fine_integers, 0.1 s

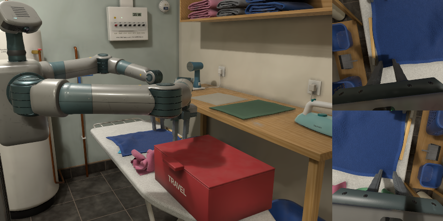R 658 -175 898, 1 14 -99, 100 -1 1, 38. L 661 51 897, 0 -14 -99, -100 -1 0, 35. Base. Camera 38 -1261 1369, 44 86 -25, 89 -46 -2
65828,-17456,89780,-21581,-21427,-1610,3762,66081,5072,89709,21552,-21438,1548,3495,0,0,0

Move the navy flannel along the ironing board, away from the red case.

65853,-17438,89375,-21579,-21429,-1606,3462,66184,5026,89215,21548,-21441,1556,3496,-2,-7,-3
